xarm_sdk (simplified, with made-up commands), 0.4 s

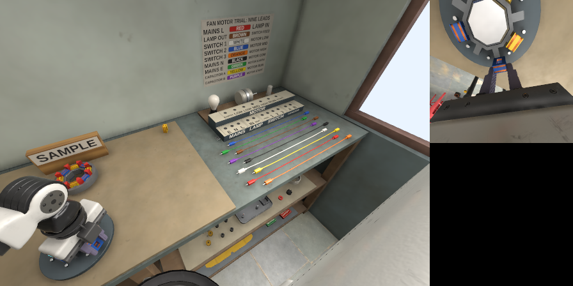R 527 143 61, 0 0 -100, 71 -70 0, 24. Base. Head -30 43. Camera 242 -41 553, 64 -36 -68, -49 -87 0
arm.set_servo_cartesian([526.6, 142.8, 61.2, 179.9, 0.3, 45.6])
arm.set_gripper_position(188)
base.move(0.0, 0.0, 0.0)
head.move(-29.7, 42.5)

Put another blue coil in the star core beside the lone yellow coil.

arm.set_servo_cartesian([537.7, 155.1, 56.6, 179.9, 0.2, 45.6])
arm.set_gripper_position(119)
base.move(-0.1, 0.0, 0.0)
